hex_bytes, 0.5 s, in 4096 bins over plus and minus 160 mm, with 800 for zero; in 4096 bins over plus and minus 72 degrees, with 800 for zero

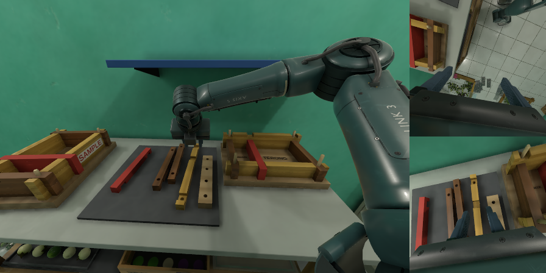R -40 261 439, 1 84 54, 100 0 -1, 38. L -533 84 86, 1 100 0, 6 0 -100, 110. Base. Camera 1240, 0 47 88, 100 0 0

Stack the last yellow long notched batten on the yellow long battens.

64D766A087C07F085FA66800800800800800800000800800800
